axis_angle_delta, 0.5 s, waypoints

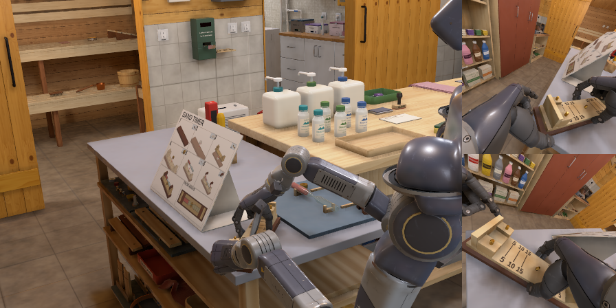R 596 -198 836, 0 0 -100, 98 20 0, 56, tips 15 10 125, 24 82 126, 7 82 126, -10 43 56, -22 42 51. L 568 -52 839, 15 -75 -64, -98 -20 1, 59, tips 15 2 124, 15 -100 125, 6 -43 74, -10 -40 66, -21 -39 60. Base. Camera -52 979 1494, 49 -82 -31, -86 -50 -5

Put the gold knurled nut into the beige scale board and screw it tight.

right position: -1.2 -3.2 4.4; rotation: -0.04 -0.92 -0.38 9.2; gripper: 6.9; thumb: 0.0 -0.6 0.0; index: 0.0 0.7 0.0; middle: 0.0 0.8 0.0; ring: 0.0 -0.2 0.6; little: 0.0 -0.2 0.5
left position: 0.3 -2.0 -1.3; rotation: 0.47 -0.87 0.12 0.4; gripper: 4.0; thumb: 0.0 -1.3 0.0; index: 0.0 1.5 0.0; middle: 0.0 0.0 0.0; ring: 0.0 0.0 0.0; little: 0.0 0.0 0.0
